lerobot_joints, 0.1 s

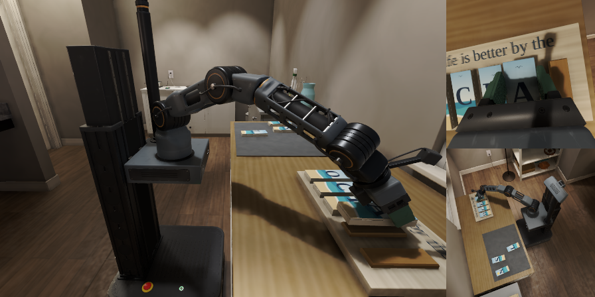R joints 40 60 53 38 43 116, 648 -392 883, 63 2 -78, 2 -100 -1, 55. Torso joints 435. Base. Camera 298 -788 1183, -5 92 -38, 100 5 -1
{"j1.pos": 40.1, "j2.pos": 59.8, "j3.pos": 52.9, "j4.pos": 37.9, "j5.pos": 42.7, "j6.pos": 116.3, "grip.pos": 59, "t1.pos": 434.7, "forward.pos": 0.0, "left.pos": 0.0, "turn_left.pos": 0.0}

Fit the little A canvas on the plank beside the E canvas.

{"j1.pos": 40.3, "j2.pos": 61.1, "j3.pos": 50.7, "j4.pos": 38.2, "j5.pos": 43.1, "j6.pos": 115.5, "grip.pos": 49, "t1.pos": 434.7, "forward.pos": 0.2, "left.pos": 0.0, "turn_left.pos": 0.0}
